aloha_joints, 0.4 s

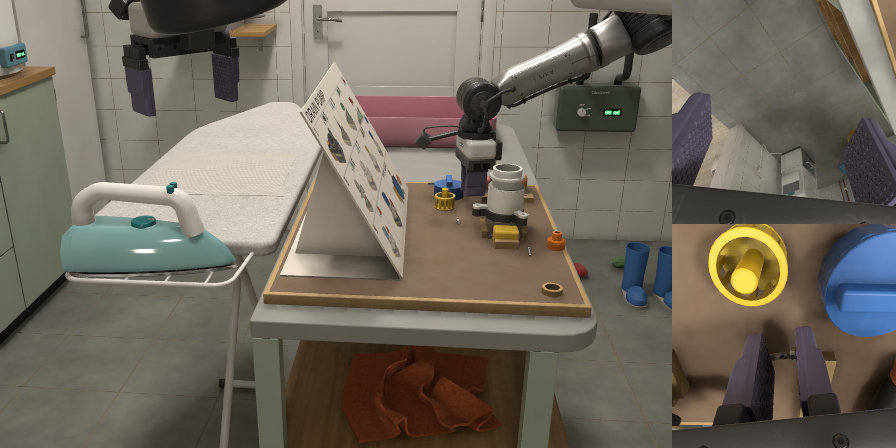R joints 46 33 -84 80 -125 67 -3, 480 -196 55, 0 0 -100, 83 -56 0, 19. L joints -6 78 2 121 77 -92 30, 360 466 351, 0 0 -100, 0 -100 0, 94. Torso joints 600. Base. Camera -378 854 523, 72 -59 -38, -64 -77 -1
[-0.113, 1.357, 0.038, 2.109, 1.350, -1.614, 0.518, 1.00, 0.806, 0.579, -1.463, 1.404, -2.175, 1.169, -0.057, 0.20, 0.600, 0.000, 0.000, 0.000]

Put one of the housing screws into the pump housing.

[-0.114, 1.357, 0.039, 2.109, 1.349, -1.614, 0.518, 1.00, 0.743, 0.703, -1.340, 1.550, -2.200, 1.244, 0.473, 0.00, 0.600, 0.000, 0.000, 0.000]
